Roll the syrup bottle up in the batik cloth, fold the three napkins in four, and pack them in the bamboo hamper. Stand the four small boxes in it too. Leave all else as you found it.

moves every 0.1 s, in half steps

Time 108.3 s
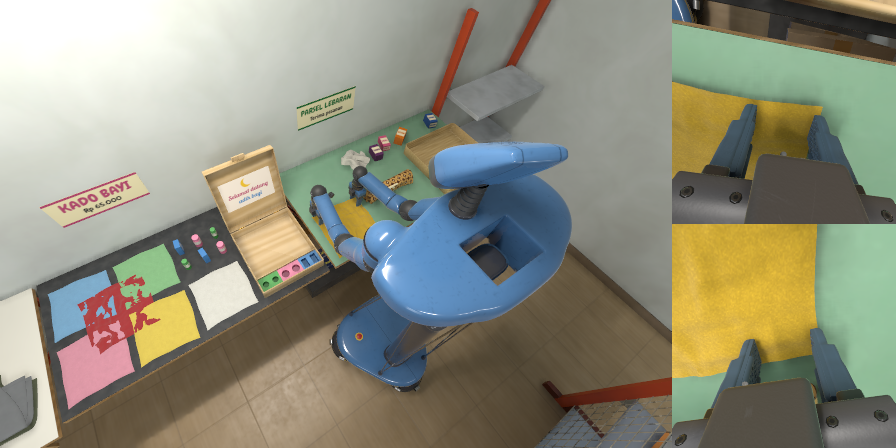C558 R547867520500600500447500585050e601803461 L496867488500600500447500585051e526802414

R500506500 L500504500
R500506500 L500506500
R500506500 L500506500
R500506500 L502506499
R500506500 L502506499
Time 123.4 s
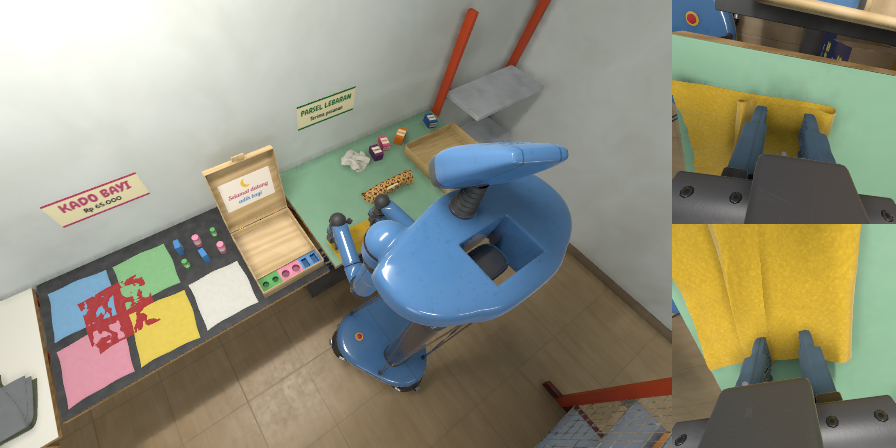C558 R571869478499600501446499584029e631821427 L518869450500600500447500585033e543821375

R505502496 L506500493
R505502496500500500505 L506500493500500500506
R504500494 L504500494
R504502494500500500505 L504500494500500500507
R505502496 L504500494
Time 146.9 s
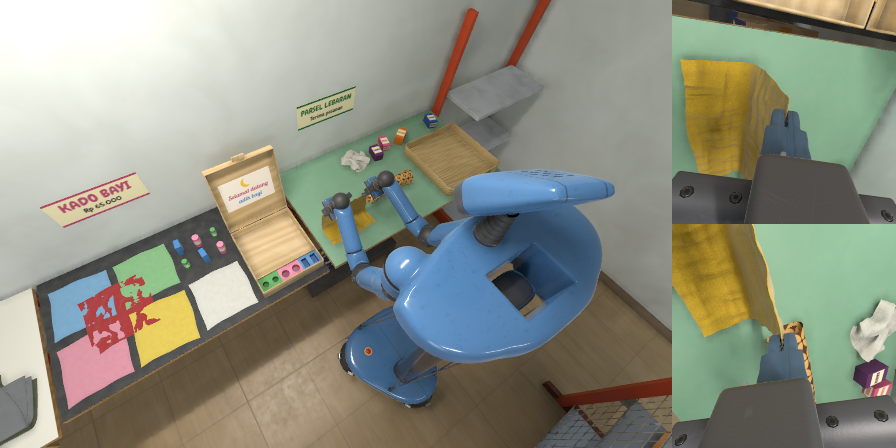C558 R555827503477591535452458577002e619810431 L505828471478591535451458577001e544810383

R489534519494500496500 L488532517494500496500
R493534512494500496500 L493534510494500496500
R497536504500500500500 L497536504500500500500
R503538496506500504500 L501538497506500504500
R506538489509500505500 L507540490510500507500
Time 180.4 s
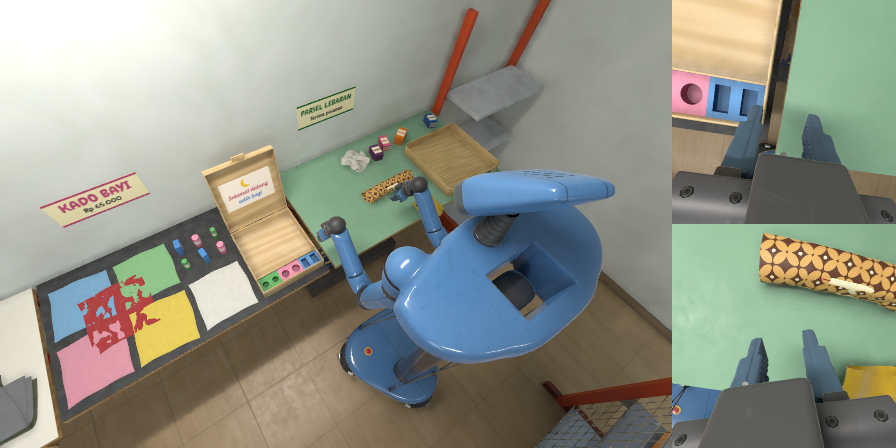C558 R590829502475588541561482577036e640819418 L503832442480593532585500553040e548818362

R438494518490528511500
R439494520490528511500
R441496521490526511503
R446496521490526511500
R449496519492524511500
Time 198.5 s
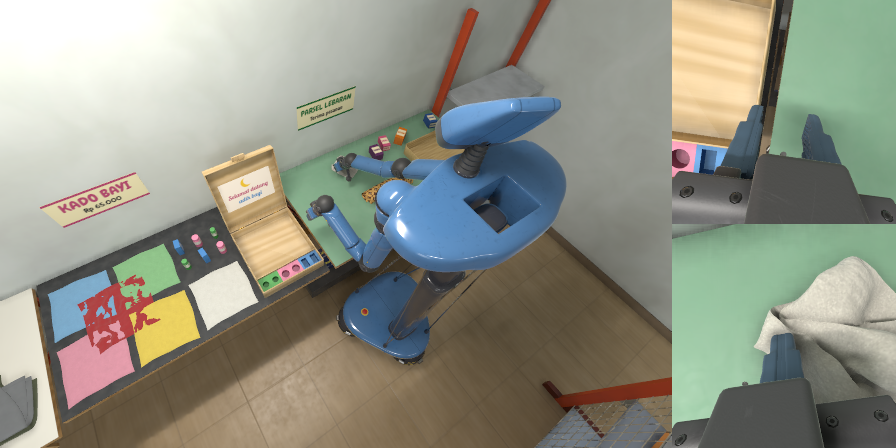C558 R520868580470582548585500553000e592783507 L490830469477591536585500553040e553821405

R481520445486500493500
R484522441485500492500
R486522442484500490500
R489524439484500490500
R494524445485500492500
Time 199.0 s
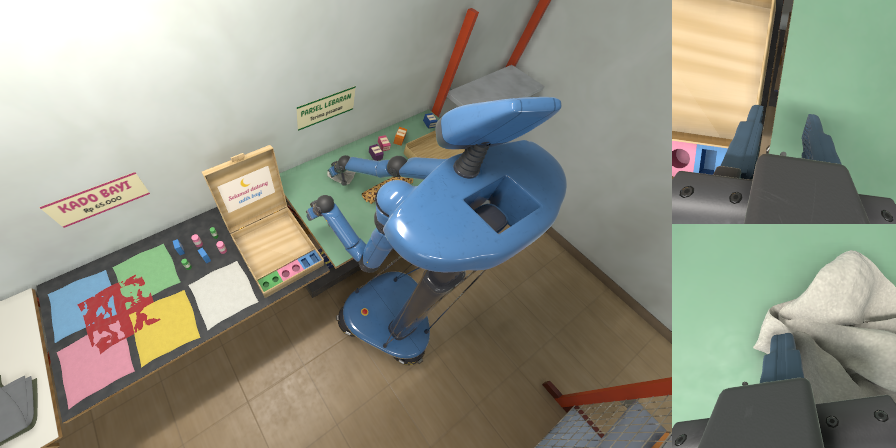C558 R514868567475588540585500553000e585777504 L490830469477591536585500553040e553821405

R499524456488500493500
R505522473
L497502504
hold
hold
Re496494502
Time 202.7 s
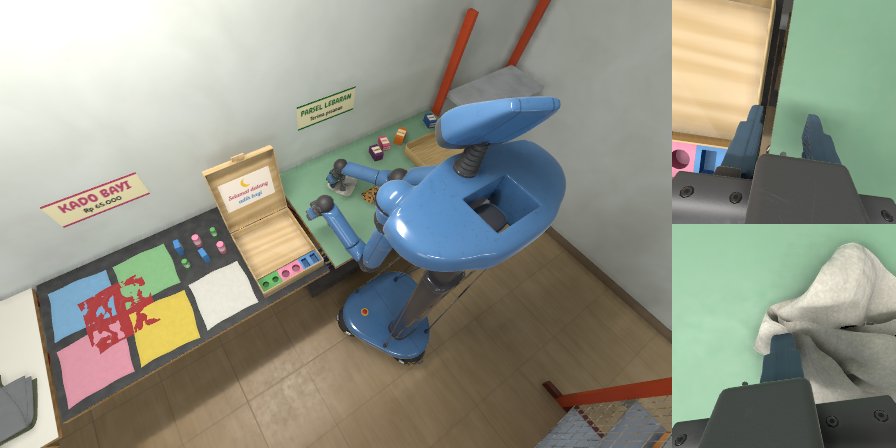C558 R515869547486597522584500554000e589788495 L489830469477591536585500553040e553821405

R507510453484500490500
R507510455484500490500
R508510456485500492500
R509510454485500492500
R511510453487500491500
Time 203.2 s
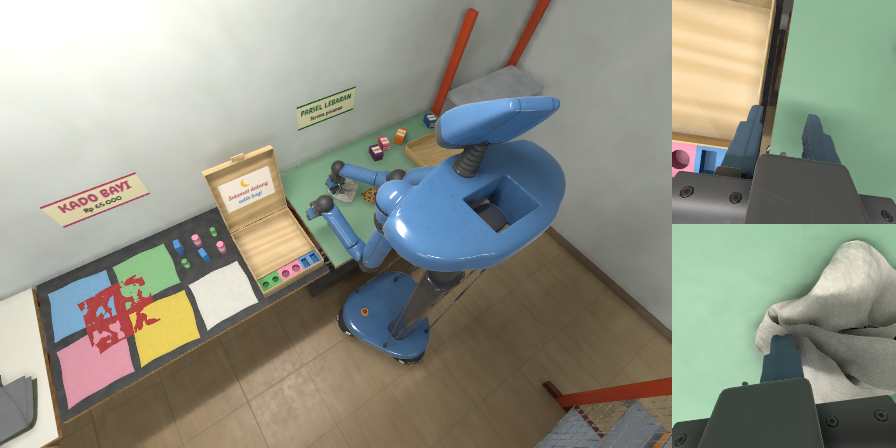C558 R516869535494599509584500554000e587788493 L489830469477591536585500553040e553821405

R511510453487500491500
R513510452488500493500
R515510453489500494500
R515510462491500495500
R513510472494500496500
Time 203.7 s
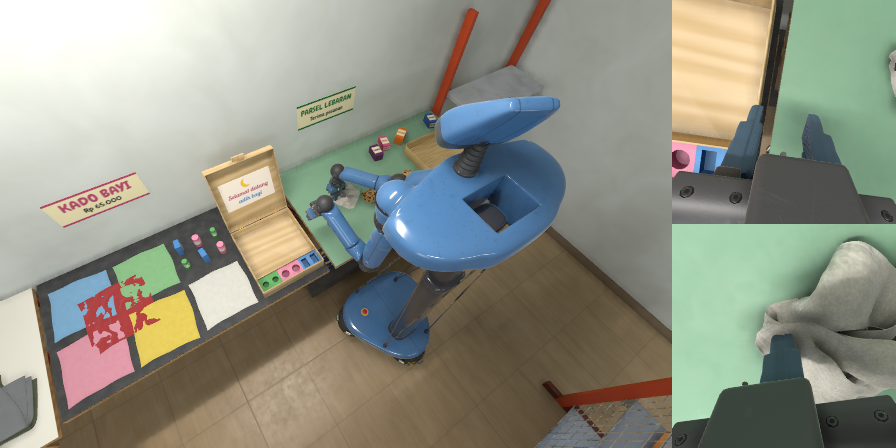C558 R519869524499600501584500554000e588791489 L489830469477591536585500553040e553821405

R508510483
R505510491
hold
hold
R503498496
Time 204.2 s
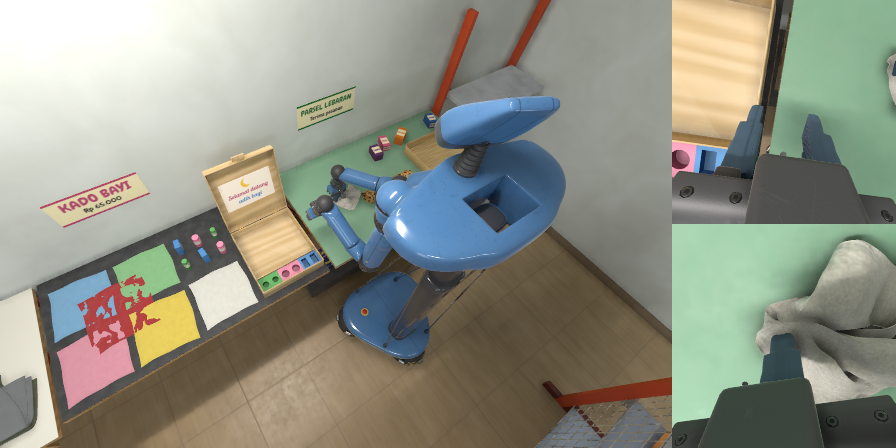C558 R519869523500600500584500554000e589793488 L489830469477591536585500553040e553821405

R503486496497500499540
R501476497
R500472500
R500480500
R500488500
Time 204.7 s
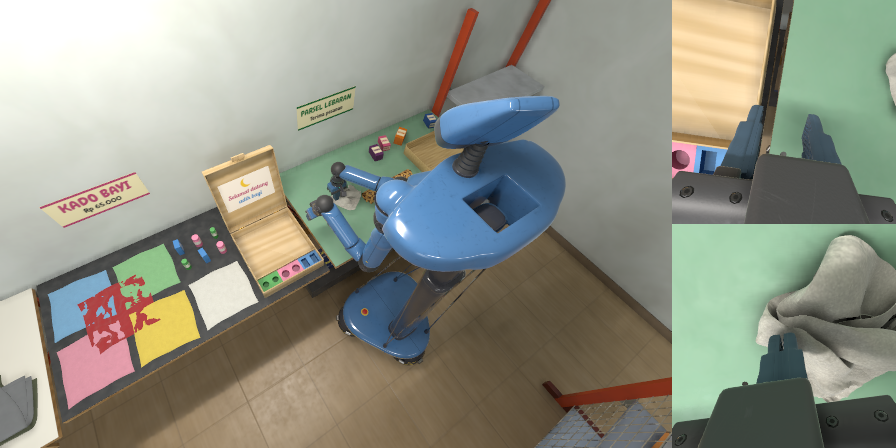C558 R520864522500600499584501554009e590794488 L489830469477591536585500553040e553821405

hold
hold
hold
hold
hold
hold
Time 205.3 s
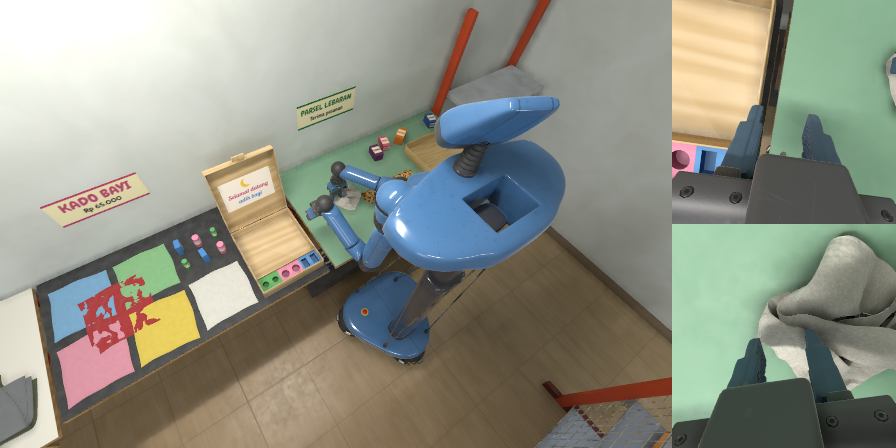C558 R520864522500600499584501554040e590794488 L489830469477591536585500553040e553821405

R512500497502500499509
R522504494502502499512
R522508494
R514512496503500501500
R507518497
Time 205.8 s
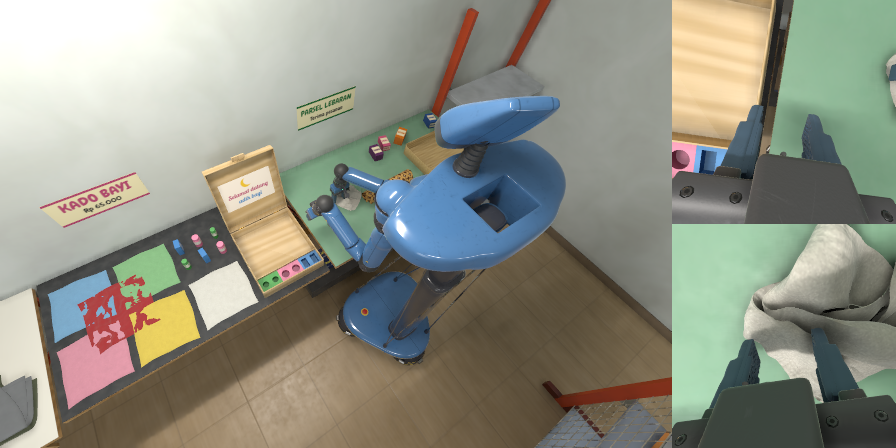C558 R523865521500600500585500553052e595798486 L489830469477591536585500553040e553821405

R505524496
R502516499
R500506500
hold
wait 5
R500502500
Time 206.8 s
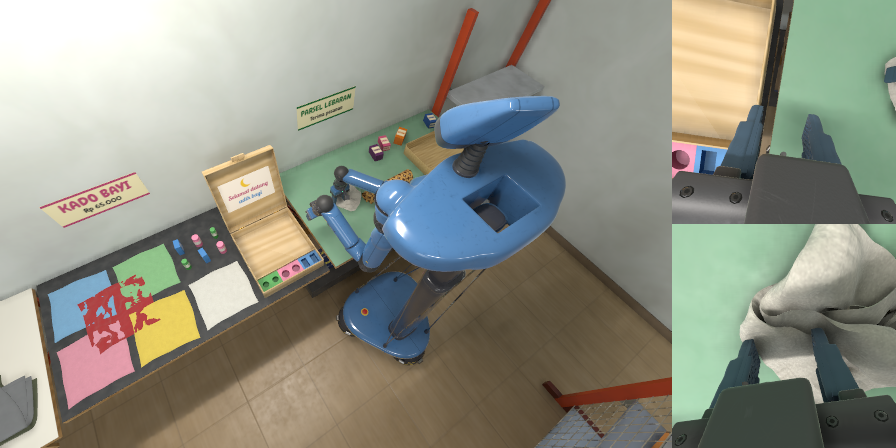C558 R524868521500600501585499553052e595799485 L489830469477591536585500553040e553821405

R500504500
R500502500500500500492
hold
R500502500
hold
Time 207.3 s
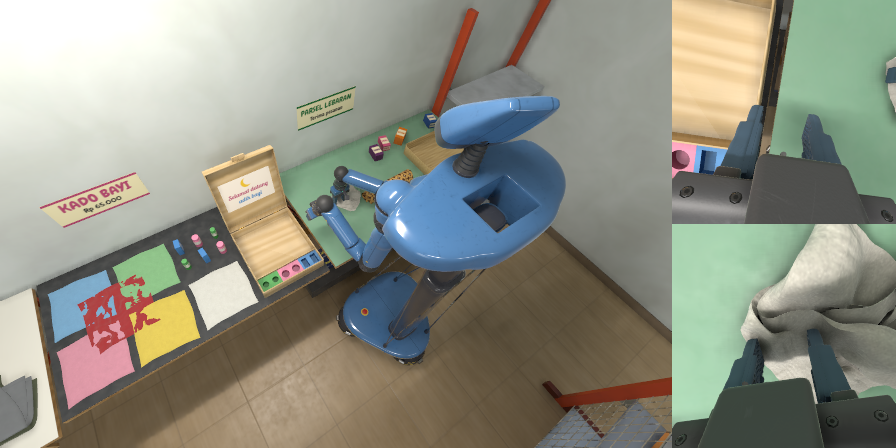C558 R524869521500600501585499553044e595798485 L489830469477591536585500553040e553821405

R500502500498500501493
hold
R500502500
R502504499
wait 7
R500504500
hold
hold
hold
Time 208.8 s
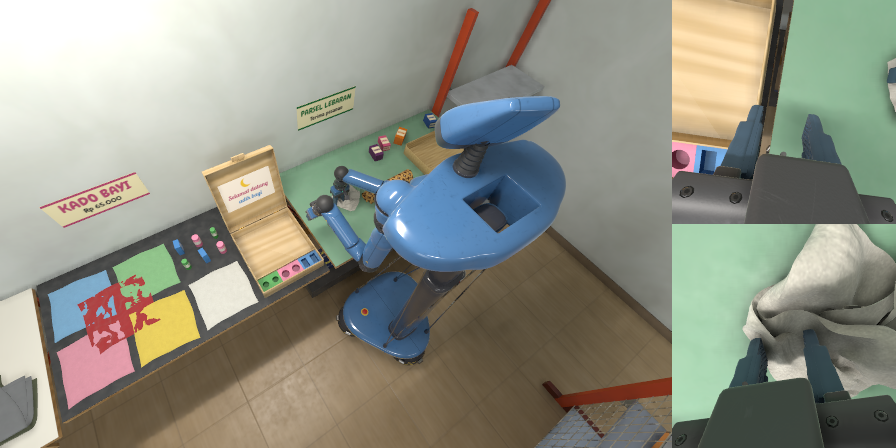C558 R524869521500600500585500553037e594798486 L489830469477591536585500553040e553821405

hold
hold
hold
R501506497500500500500
hold
R500504500
hold
hold
hold
R502506499
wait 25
R500504500500500500490
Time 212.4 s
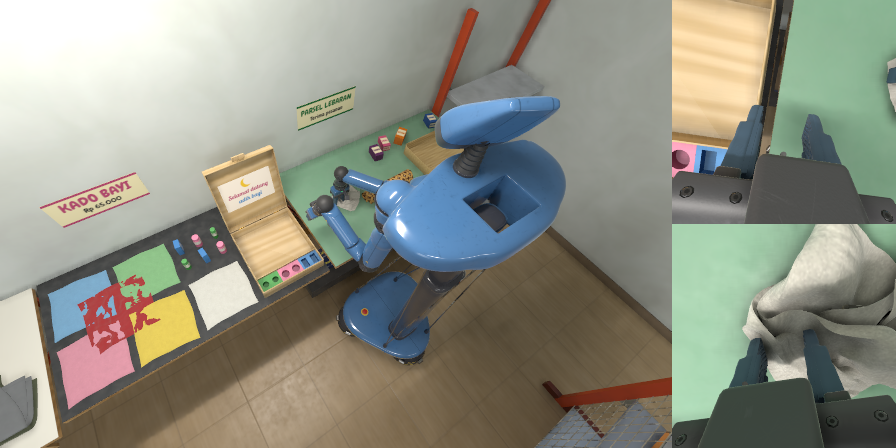C558 R524869521500600501585499553037e594798486 L489830469477591536585500553040e553821405

R500504500500500500490
R502506499498500501490
hold
hold
R500504500
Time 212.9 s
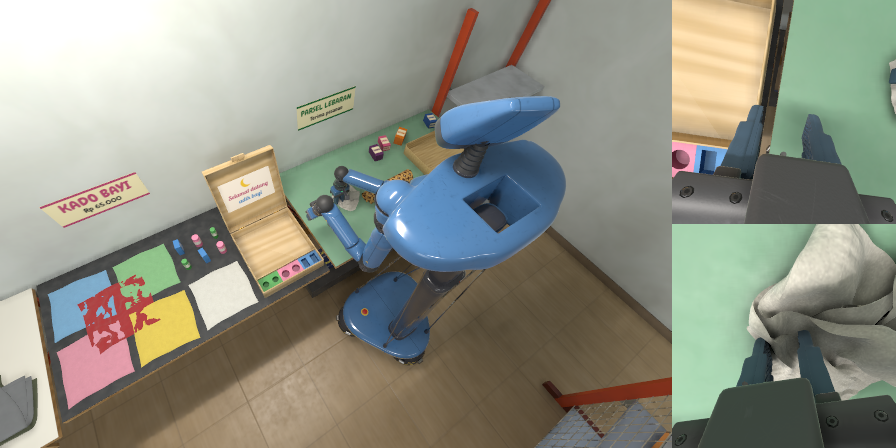C558 R524869521500600500585500553028e595798486 L489830469477591536585500553040e553821405

R500504500500500500494
R502506499
R502506499499500498490
R502504499499500498490
R501506497500500500487
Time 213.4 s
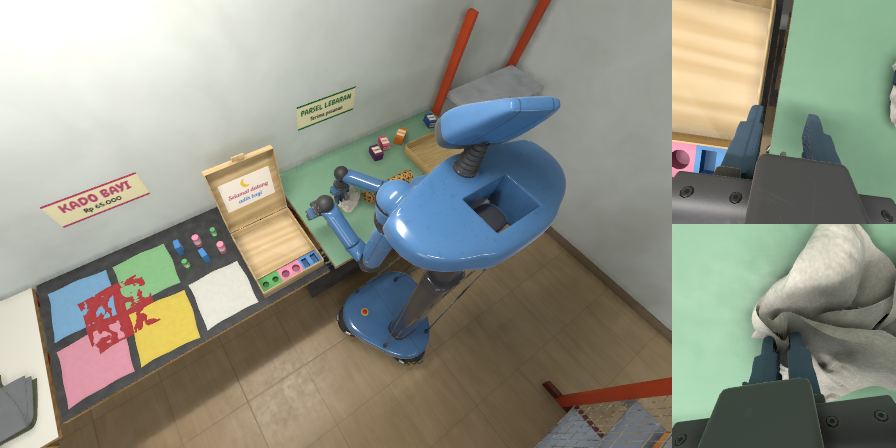C558 R524869521500600500585499553013e594798486 L489830469477591536585500553040e553821405

hold
hold
R502506499
hold
R502504499
hold
R502506499
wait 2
R503500501 L500498500503496496500
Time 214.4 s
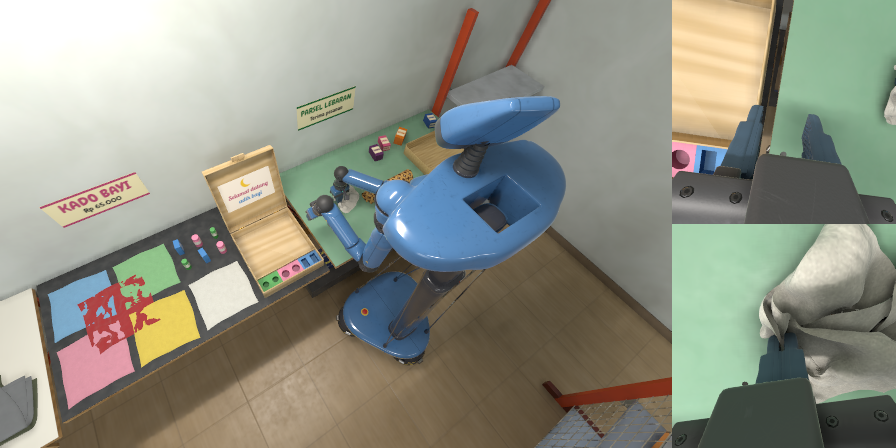C558 R524869521500600501585500553003e594798486 L489830469478591536584500554040e553821405

R503494501500500500500 L502498499507492492500
R501486502 L504496500510486489500
R501476502503500501500 L508494498512482483500
R501470502504500503500 L510494498516480482500
R501468502 L508494498517478481500
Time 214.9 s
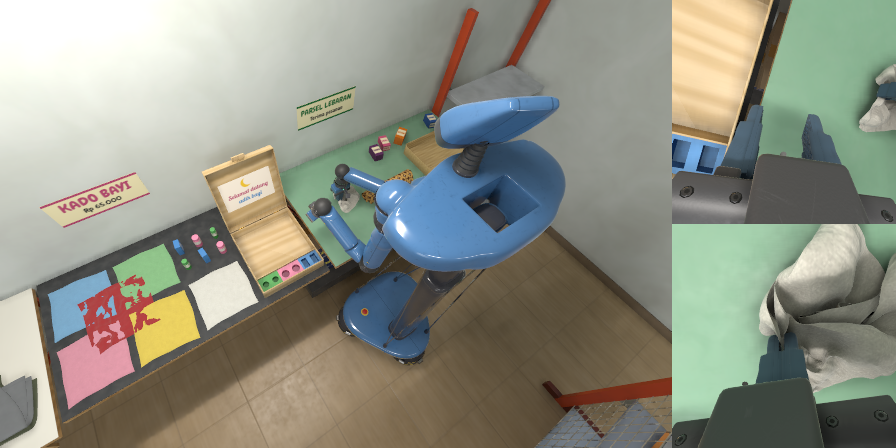C558 R524864521499600502585500553003e596800485 L491829469484589543574482565040e553821404

R501468502503500501500 L508492498517476479500
R501468502503500501500 L506492499517476479500
R501466502504500503500 L509494500517478481500
R502464504504500505500 L509494500517478481500
R502462504507500506500 L509492500517478479500
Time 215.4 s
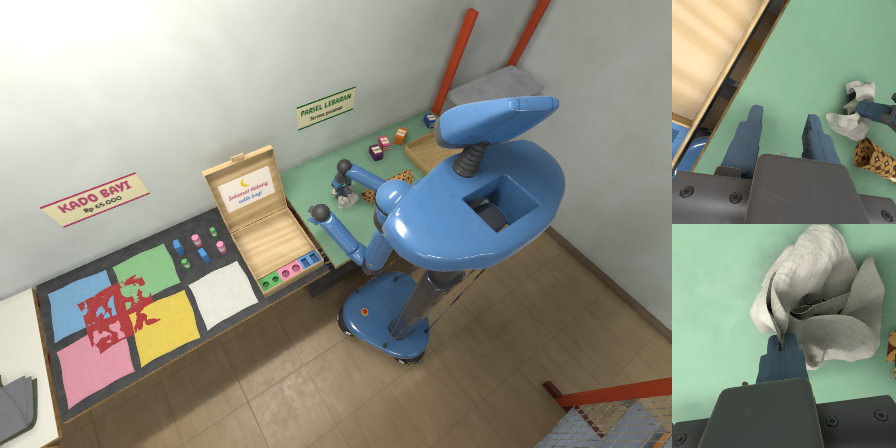C558 R524855522496600505585500553003e598802484 L493827469490584553555460574040e556821402

R501462502510500507500 L510492502517478479500
R499460503511500506500 L508492503517476481500
R499458503511500506500 L507492501517476481500
R499458503512500507500 L507492501517478481500
R500458504512500507500 L508492503517478479500
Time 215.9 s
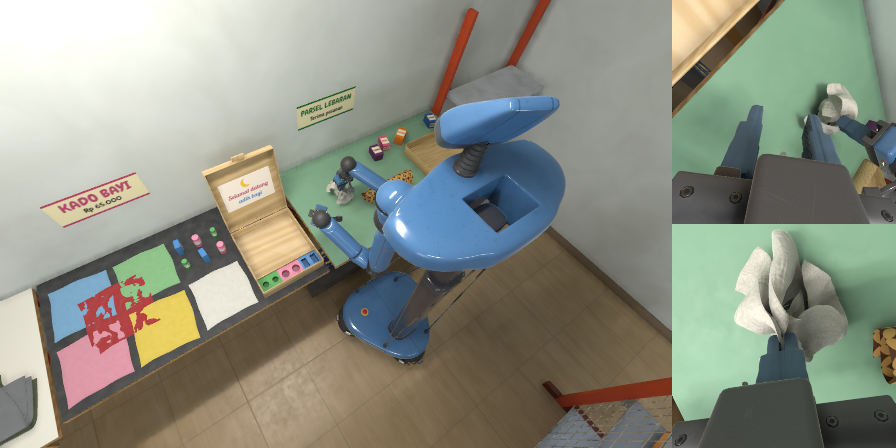C558 R524843523489598517585500553003e601804481 L495825469493575565525438574040e560821400

R500454504512500507500 L506492504517478479500
R500454504512500507500 L506492504517478481500
R499456503511500506500 L506494504516478482500
R499456503511500506500 L506492504515478480500
R499454503511500508500 L506492504516480477500
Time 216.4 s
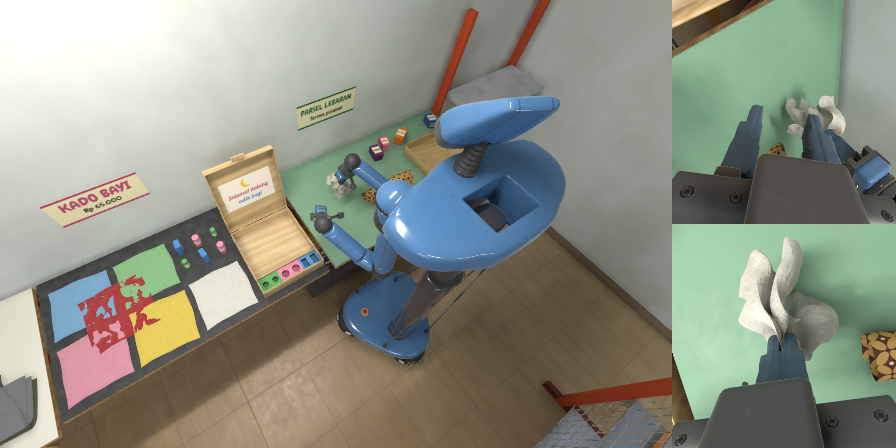C558 R524830524483595527585500553003e602806479 L497823471492566574497425566040e565821397

R499454503511500508500 L506494504514484474500
R500454504512500507500 L509494505511490471500
R500456504511500506500 L509494505510494469503
R502456504511500506500 L509494505509496467500
R502456504512500507500 L511494504509496467500
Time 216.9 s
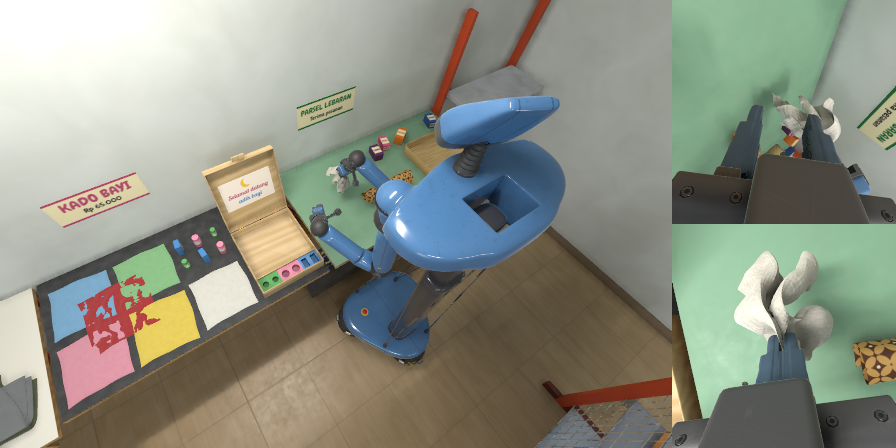C558 R524818525476590538585500553003e602806478 L499821472504559580469424558041e564821398

R504456503513500509500 L511492506509496467500
R504456503513500509500 L511492506509496467500
R505456502512500507500 L511492506507494468500
R505456502512500507500 L511492506506494466500
R507456501512500507500 L511492506509496467500
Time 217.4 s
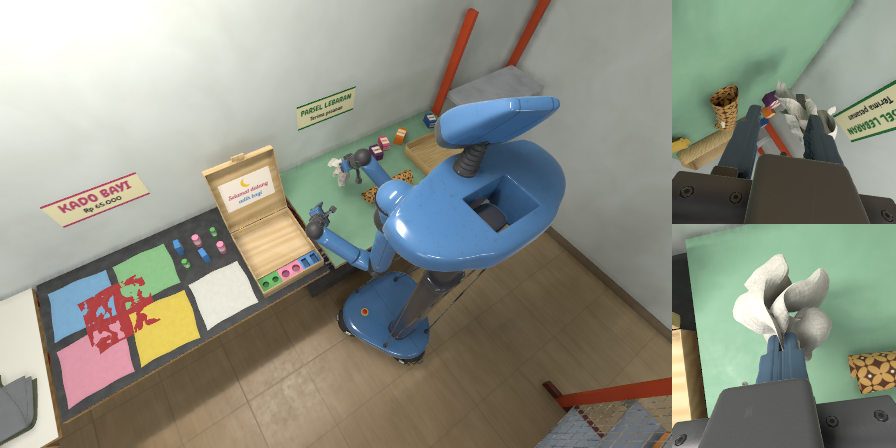C558 R525806526469582548585501553003e602807476 L502819473517550585443435550043e562821400

R507456501512500507500 L511492506509496467503
R507456501512500507500 L511492506509496467500
R507456501514500507500 L510492507509494467500
R506456499514500507500 L511490508509494467500
R507454501513500509500 L512490507509496467500
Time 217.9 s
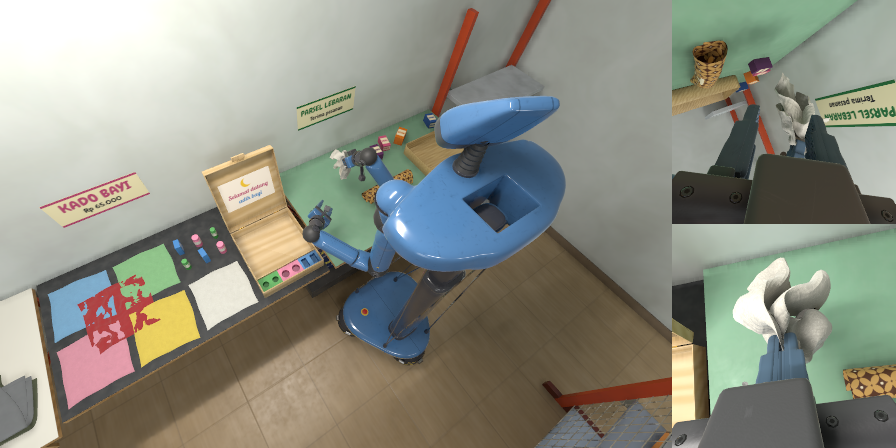C558 R527794526464573558585500553003e602807474 L505817475527536589423452542046e562821400

R507454501513500509500 L512492507509496467500
R508456498512500507500 L512492507509494467500
R508456498512500507500 L511492508509494467500
R508456498512500507500 L510492507509496467503
R508456498512500507500 L510490507509496467500
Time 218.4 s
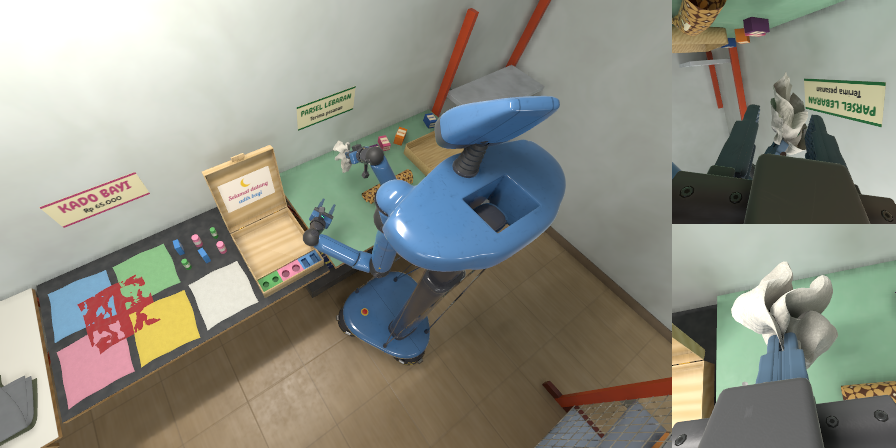C558 R529782525459563566585500553003e601807473 L508815477531519593410476535046e564821399

R506456499512500507500 L511490508509494467500
R506456499512500507500 L511492508508494470500
R508460498510500507500 L510494507507496472500
R505470497507500506500 L507494506507498477500
R504480498506500504500 L504494505506498484500
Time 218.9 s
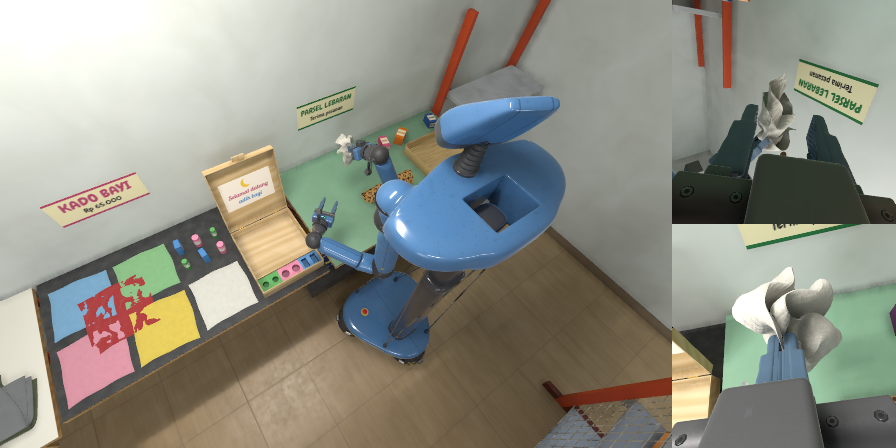C558 R531772525455554571585500553003e600806472 L511813479531504595405498531049e567821398

R502488499
L502500499499500498500
hold
hold
L500500500
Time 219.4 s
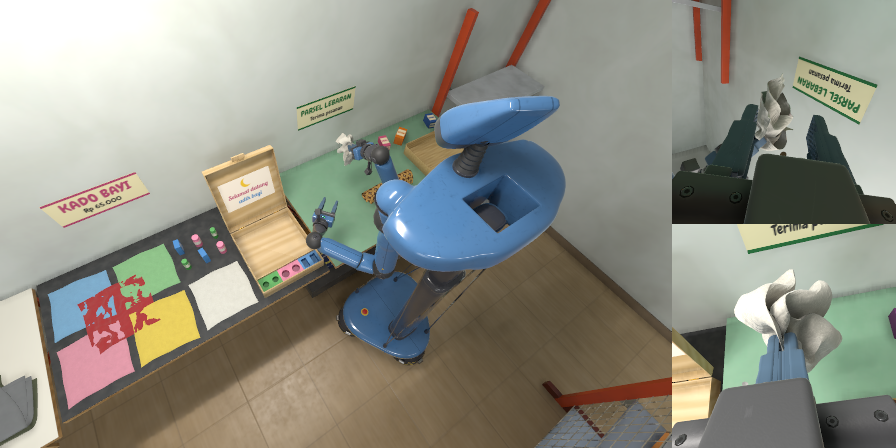C558 R531771525455554571585500553003e600806472 L511813479531504595405500531049e568821398

hold
R500502500
R500516500496500497500
R497532499491500495500
R496552497485500492500
R496570497481500487500
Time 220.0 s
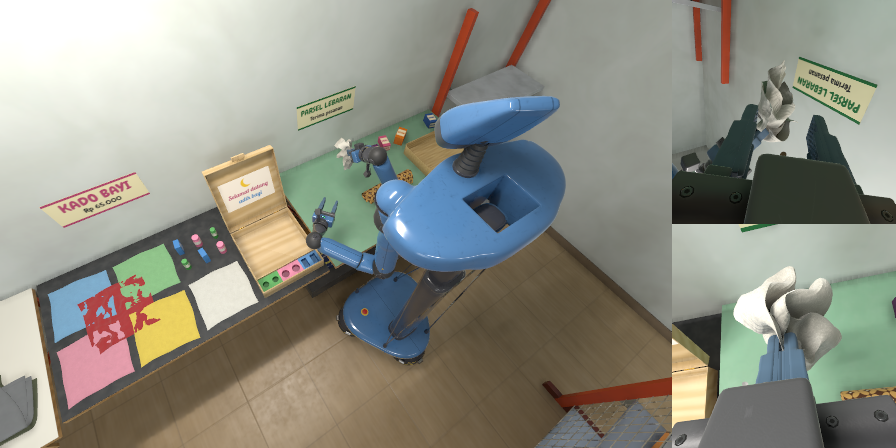C558 R531778525457560568585500553003e601807472 L511813479531504595405500531049e568821398

R495580498478500486500
R494584496475500485500
R496582495475500485500
R496574495479500488500
R497558495484498490500
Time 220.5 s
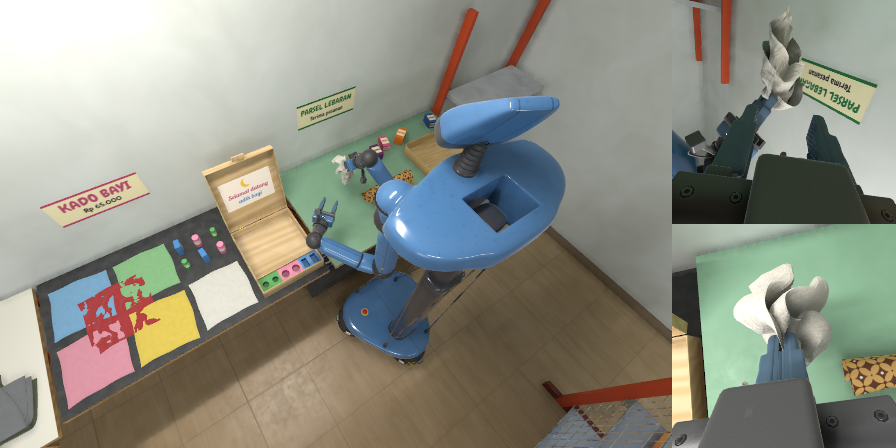C558 R529801524467579552585500553003e604808474 L511813479531504595405500531049e568821398

R498540496489498492500
R499520498494500496500
hold
hold
hold
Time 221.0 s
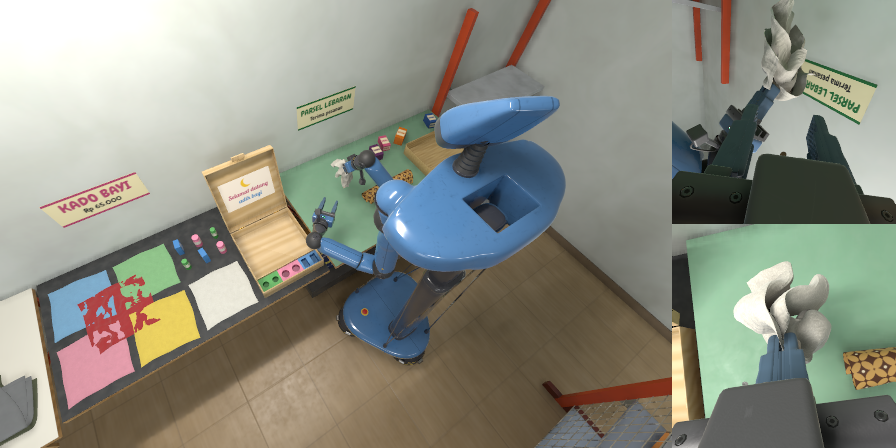C558 R529805523469582549585500553003e605808474 L511813479531504595405500531049e568821398

hold
hold
hold
hold
hold
hold
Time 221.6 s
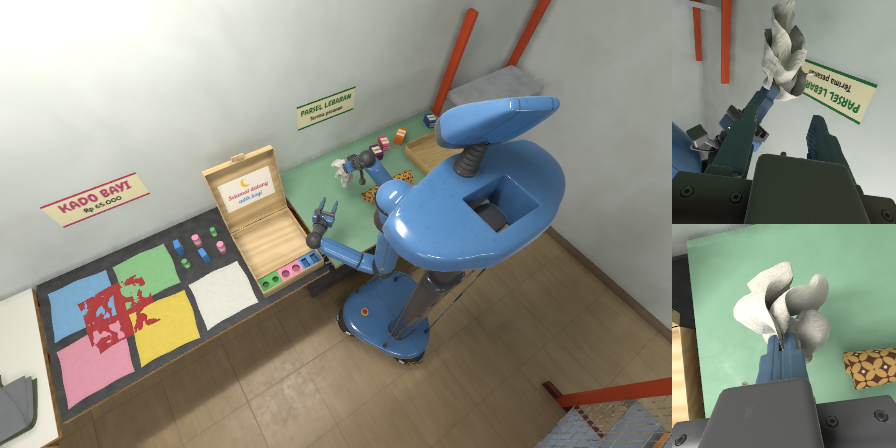C558 R529805523469582549585500553003e605808474 L511813479531504595405500531049e568821398

hold
L503510507
L509524515500498500497
L514540524
L516552530500498500500
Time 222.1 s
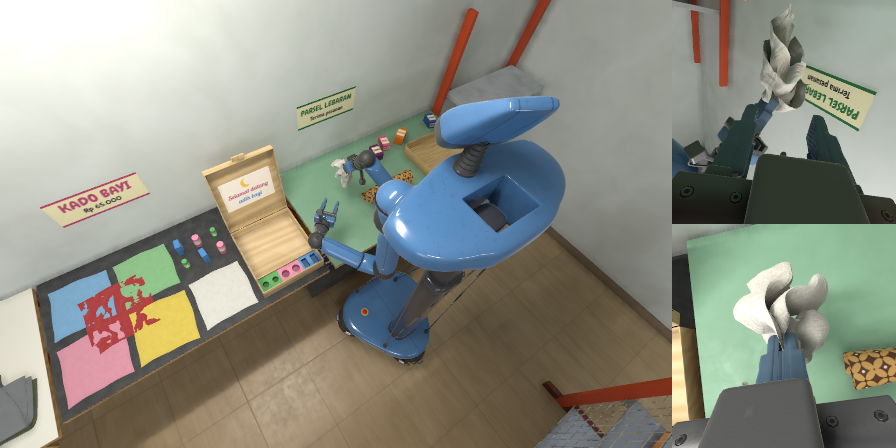C558 R529805523469582549585500553003e605808474 L513819484530503595405500530047e569821397

L519560535500498500500
L520564537500496500495
L519564535
L517558532500498500500
L513544527500498500500
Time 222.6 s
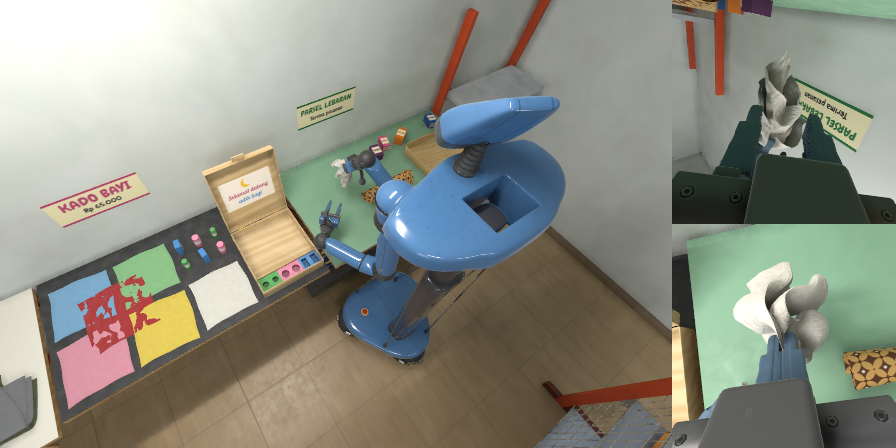C558 R529805523469582549585500553003e605808474 L518836493528503596404500528041e568821395

L509530518
L504514509
hold
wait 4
L502500499
hold
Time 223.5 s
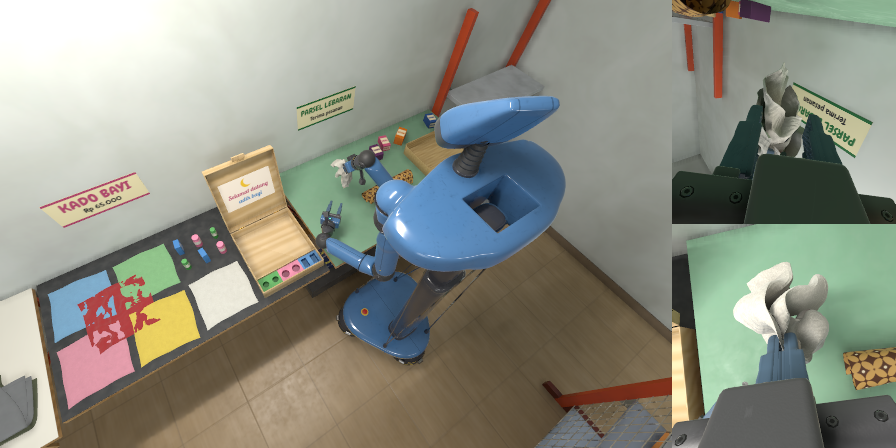C558 R529805523469582549585500553003e605808474 L519839495527503596404500527041e568821394

hold
L499498498
hold
R500498500 L500498500
R500490500e500492500 L500490500e502492499
R500476500e500476500 L500476500e502476499
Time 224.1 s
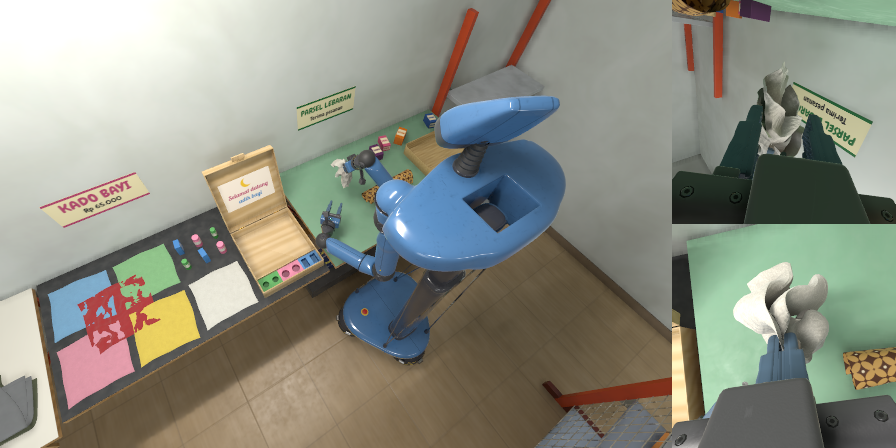C558 R529804523469582549585500553003e605808474 L519838495527503596404500527041e568820394

R502460499e500462500 L502462499e502462499
R502450499e496456502 L502450499e504458498
R502448499e495456503 L500448500e504458498
R500454500e496458502 L500454500e502460499
R500462500e500460500 L500462500e502460499
